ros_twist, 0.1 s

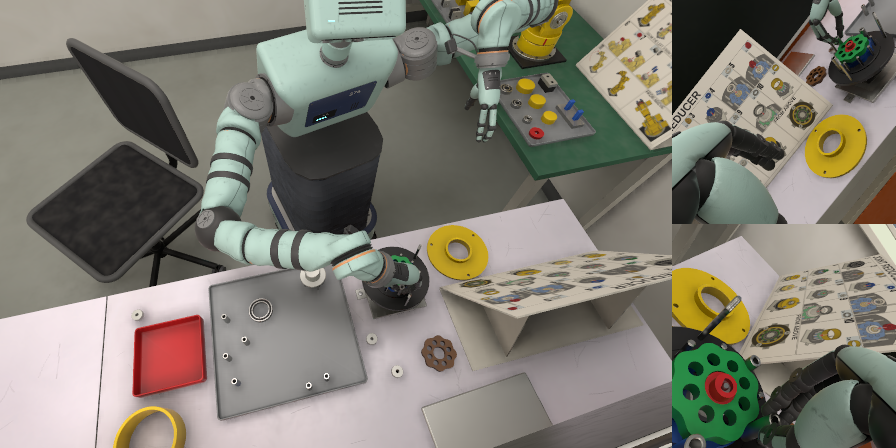R 650 -101 116, 7 5 -100, 43 90 7, 3, tips 12 31 104, 20 48 105, 6 45 106. L 419 210 241, 0 0 -100, -94 33 0, 81, tips 13 10 103, 18 -89 104, 3 -90 105. Base. Camera 827 -345 832, -45 23 -86, 45 90 1

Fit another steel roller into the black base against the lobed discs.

right_twist: {linear: {x: -0.001, y: -0.005, z: -0.003}, angular: {x: 0.00, y: 0.00, z: 0.00}}
right_gripper: {position: 0.000}
right_thumb: {thumb_x: 0.000, thumb_y: 0.000, thumb_z: 0.000}
right_index: {index_x: 0.000, index_y: 0.000, index_z: 0.000}
right_middle: {middle_x: 0.000, middle_y: 0.000, middle_z: 0.000}
left_twist: {linear: {x: 0.000, y: 0.000, z: 0.000}, angular: {x: 0.00, y: 0.00, z: 0.00}}
left_gripper: {position: 0.081}
left_thumb: {thumb_x: 0.000, thumb_y: 0.000, thumb_z: 0.000}
left_index: {index_x: 0.000, index_y: 0.000, index_z: 0.000}
left_middle: {middle_x: 0.000, middle_y: 0.000, middle_z: 0.000}
cmd_vel: {linear: {x: 0.000, y: 0.000}, angular: {z: 0.00}}
